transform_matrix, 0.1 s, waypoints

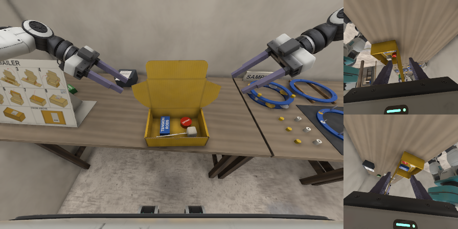R 519 -254 1012, 0 75 -67, -96 -19 -20, 71. L 554 206 976, 0 -75 -66, 100 -2 2, 60. Base. Head 0 49. Camera 148 0 1253, 66 0 -75, 0 -100 0
right matrix: 0.273 -0.962 -0.004 0.519 -0.639 -0.185 0.746 -0.254 -0.719 -0.201 -0.666 1.012; gripper: 0.071
left matrix: 0.025 1.000 -0.004 0.554 0.658 -0.019 -0.752 0.206 -0.752 0.016 -0.659 0.976; gripper: 0.060
base: 0.000 0.000 0.000
head: 0.000 0.854

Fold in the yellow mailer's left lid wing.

right matrix: 0.199 -0.980 -0.014 0.522 -0.621 -0.137 0.772 -0.250 -0.758 -0.145 -0.636 1.009
left matrix: -0.008 1.000 0.000 0.562 0.644 0.005 -0.765 0.206 -0.765 -0.006 -0.644 0.979
head: 0.004 0.853
